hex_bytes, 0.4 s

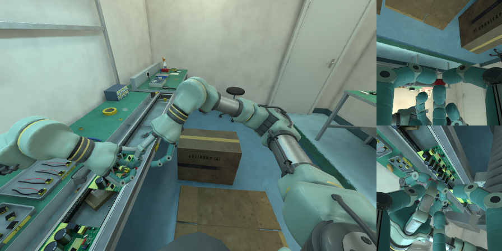R -123 320 305, -59 75 -30, 46 0 -89, 44, tips 0 -31 147, 26 15 147, -26 15 147. L -158 367 302, 58 75 30, -73 33 60, 11, tips 0 13 132, 12 -6 132, -12 -7 132. Base. Head -27 34. Camera 696, 1 55 83, 100 -2 0

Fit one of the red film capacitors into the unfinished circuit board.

7E882D80480D7FB7F3AFE80080080080080080080080080081E7DC7E87F87FD808FFF8008008008008008008008008004FB665AC5800800
